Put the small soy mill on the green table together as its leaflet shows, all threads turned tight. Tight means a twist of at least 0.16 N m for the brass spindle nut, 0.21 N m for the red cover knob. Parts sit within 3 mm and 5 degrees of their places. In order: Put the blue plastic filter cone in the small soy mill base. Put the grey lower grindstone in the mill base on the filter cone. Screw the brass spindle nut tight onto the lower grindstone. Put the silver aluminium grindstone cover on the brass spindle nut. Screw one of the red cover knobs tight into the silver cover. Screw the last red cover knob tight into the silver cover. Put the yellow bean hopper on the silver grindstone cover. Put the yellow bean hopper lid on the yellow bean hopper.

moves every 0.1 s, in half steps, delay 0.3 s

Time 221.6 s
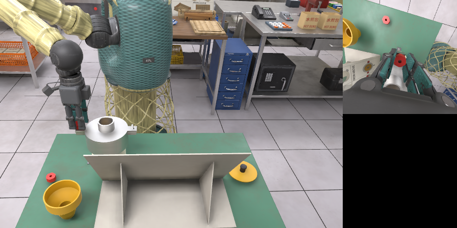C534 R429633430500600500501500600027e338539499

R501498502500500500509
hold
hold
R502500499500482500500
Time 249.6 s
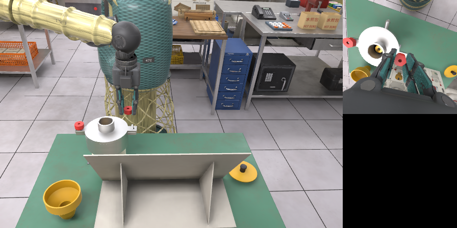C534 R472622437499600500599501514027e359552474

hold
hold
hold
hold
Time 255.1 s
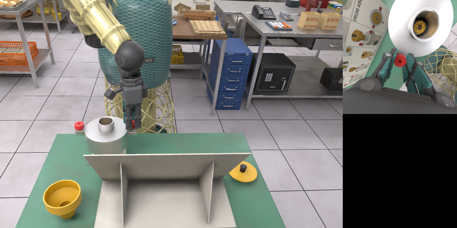C534 R473633433500600500469500595026e396508495

R501500502500492500500
R501498502500452500500e468520485
R501496502500410500500e442542468
R499500498500390500500
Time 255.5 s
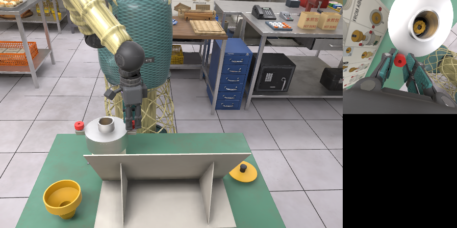C534 R473633433500600500467500594036e396508495

R499502498502386499500e441556464
R503500501502384499500
R501500502500384500500e450556467
R500500500500388500500
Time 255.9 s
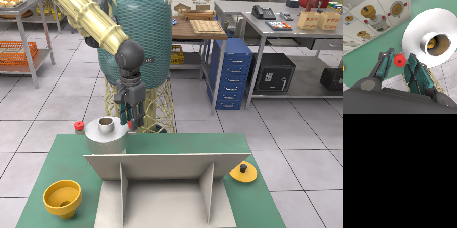C534 R473633433500600500411500546037e383518488

R500502500502390499500e462552472
R503502501502390499500
R502500499500390500500e470548478
R502500499500390500500
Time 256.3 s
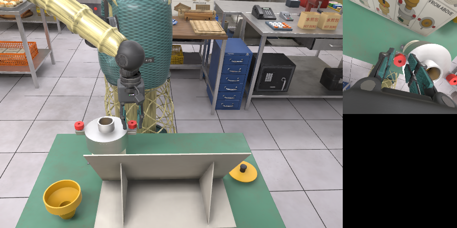C534 R473633433500600500407500463037e374530482

R500502500502392499500e475544480
R501500502502394499500
R501500502500394500500e481538485
R500500500500394500500
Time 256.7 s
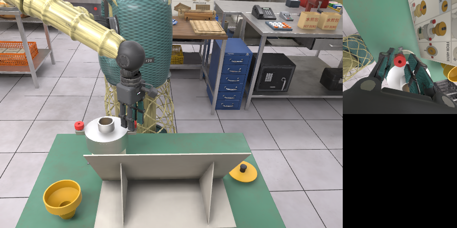C534 R473633433500600500465500406037e368539477

R500500500500396500500e485536486
R502500499500396500500
R501502502502396499500e488532487
R503500501502394499500
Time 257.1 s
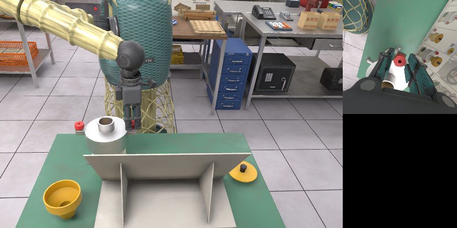C534 R473632433500600500542500409037e364547474

R500500500500396500500e491528490
R500500500500396500500
R501500502502396499500e491530490
R503500501502394499500
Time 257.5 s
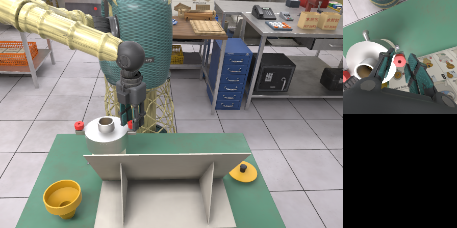C534 R473632433500600500594500466037e362553472

R502500499500394500500e493526492
R500500500500396500500
R501500502502420499500e494522494
R502500499500460500500
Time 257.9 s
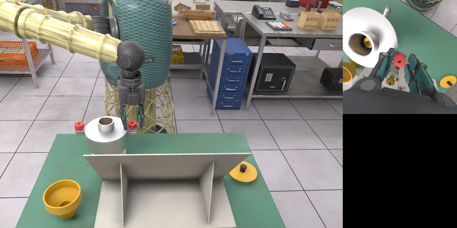C534 R473632433500600500590500543037e361559470

R500500500500490500500
hold
hold
R502500499500500500464
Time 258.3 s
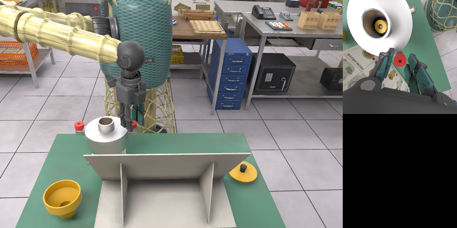C534 R473633433500600500569500573037e360562469

hold
hold
R501500502
R501500502500524500500
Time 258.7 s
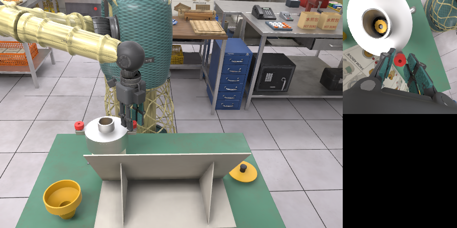C534 R473633433500600500569500573027e360562469

R501500502500566500500e504484505
R501500502498596501500e504480507
R501500502498604501500
R501500502500604500500e507476508
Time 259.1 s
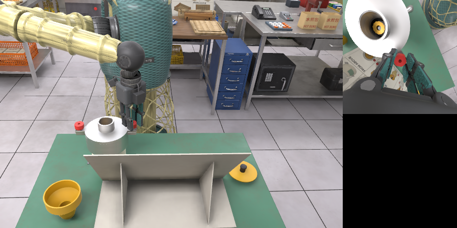C534 R473633433500600500583500556027e360560469

R501500502500606500500
R503500501500606500500e509474508
R503500503501604502500
R503500503501604502500e511472509
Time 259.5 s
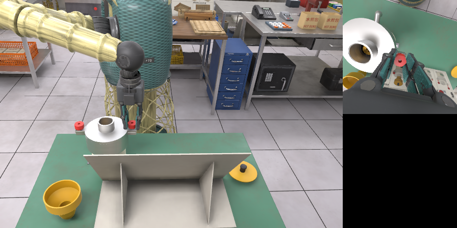C534 R473633433500600500598500480027e361555471

R503500501498606501500
R503500501500606500500e512470511
R503500501500604500500e513472509
R503500501500604500500
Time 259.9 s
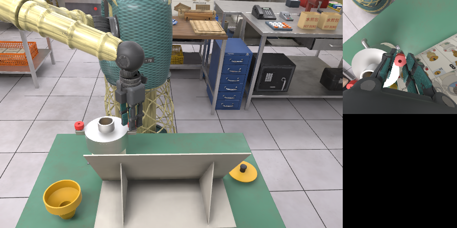C534 R473633433500600500555500416027e364548474

R504500501498606501500e519464513
R504500501499608503500
R504500501500608500500e522462516
R503500501498610501500
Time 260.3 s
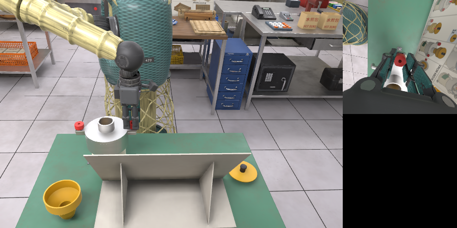C534 R473633433500600500479500402027e367541476

R502500499498610501500e527458519
R502500499498610501500
R502500499498610501500e534454523
R502500499498612501500
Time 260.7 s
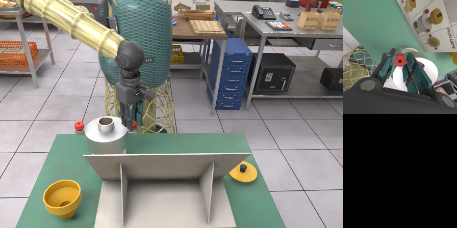C534 R473633433500600500414500449027e372532480

R502500499498614501500e544448528
R502500499499616503500
R502500499499614503500e556446533
R503500501499614503500
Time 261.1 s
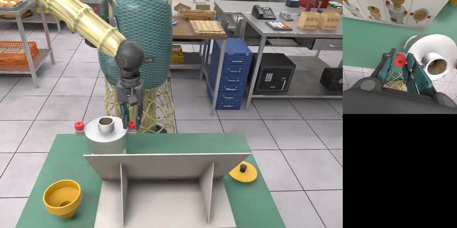C534 R473633433500600500405500530027e380522486

R501498502501608502500e564450537
R501498502501568502500
hold
hold
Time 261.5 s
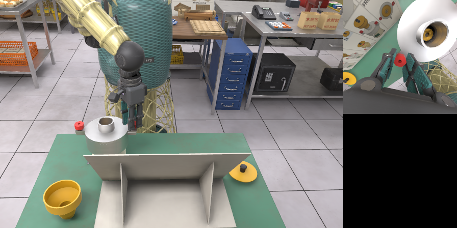C534 R473633433501600500459500591027e392511493

R501498502500500500500
hold
hold
R501498502500500500510
R501498502500500500509
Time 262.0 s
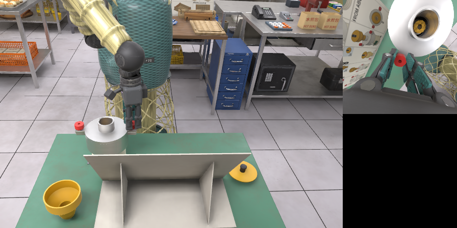C534 R473633433500600500470500595027e395509494

hold
hold
R500502500500492500500
R500502500500450500500e469524480
R500500500500408500500e446544466
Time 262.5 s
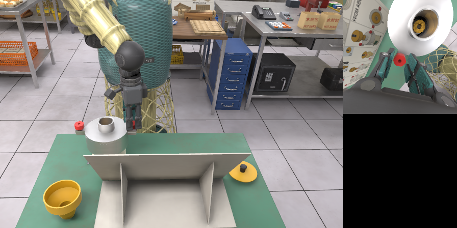C534 R473633433500600500470500595036e394509495

R499500498500388500500e438554463
R500500500500384500500
R503500501502386499500e448556466
R503500501502386499500e452558467
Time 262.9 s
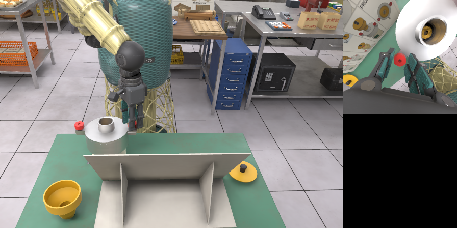C534 R473633433500600500430500571036e385517489

R499500498500388500500e458554471
R500500500500390500500
R503500501500390500500e470546476
R503500501500390500500
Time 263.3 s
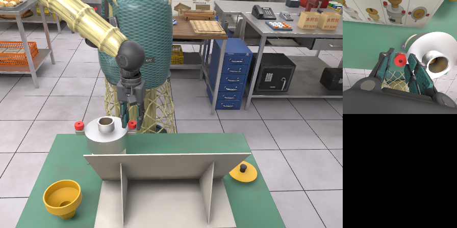C534 R473633433500600500400500493036e375528482

R500500500502390499500e473546479
R500500500502392499500
R500502500500392500500e480542483
R503500501500394500500
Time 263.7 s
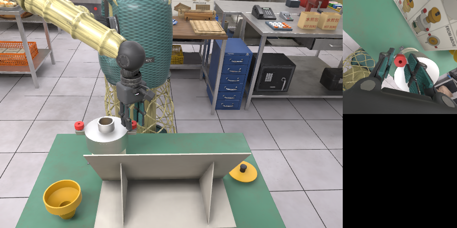C534 R473633433500600500438500422036e369538478

R501500502502396499500e485536486
R500500500500396500500
R500500500500396500500e486534488
R500500500500394500500
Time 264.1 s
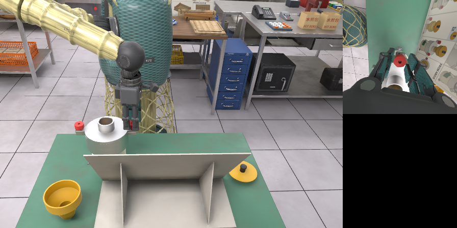C534 R473633433500600500514500401036e365546474

R502500499502396499500e490530488
R503500501502396499500
R500500500500396500500e491528490
R500500500500396500500
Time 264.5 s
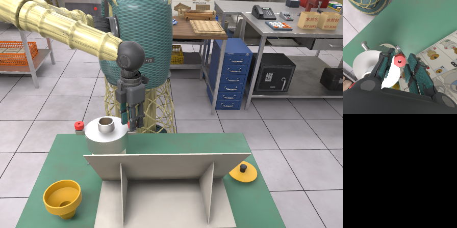C534 R473633433500600500580500440036e362553472

R501500502502396499500e493528492
R503500501500394500500
R500500500500394500500e493526492
R500498500502420499500
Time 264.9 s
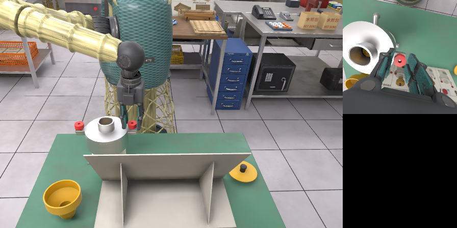C534 R473633433500600500599500514036e361558470

R500500500502462499500
R503500501500490500500
hold
hold
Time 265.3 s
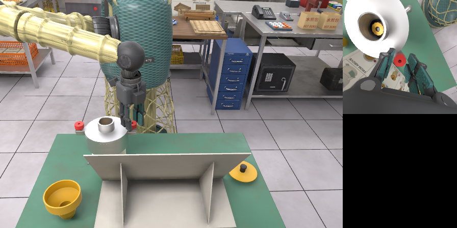C534 R473633433500600501570500572036e360562469

R500500500500500500464
hold
hold
hold
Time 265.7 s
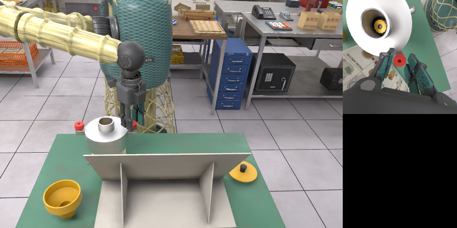C534 R473633433500600500569500573036e360562469

R501498502500524500500
R501498502498566501500e501490504
R501498502498594501500
R501498502500604500500
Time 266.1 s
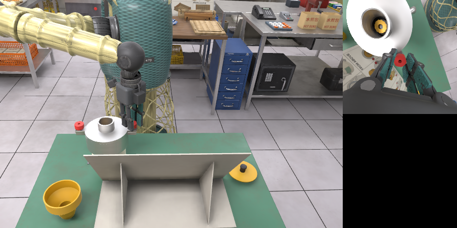C534 R473633433500600500570500571027e360561469

R503498501500606500500e509474508
R503498501498606501500
R503498501498604501500e509474508
R503498501500604500500
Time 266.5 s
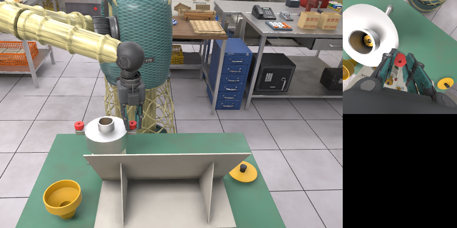C534 R473633433500600500600500510027e361557470

R503498501500606500500e509472510
R503498501500604500500
R503498501500606500500e512470511
R503498501499606503500
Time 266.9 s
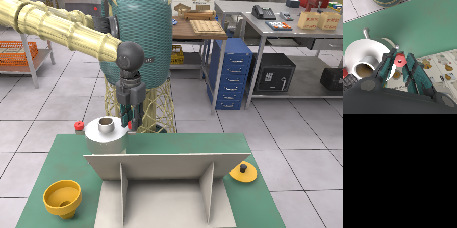C534 R473633433500600500577500436027e363551472

R503498501499604503500e516468512
R503498501498606501500
R503498501498606501500e517464516
R503498501498608501500
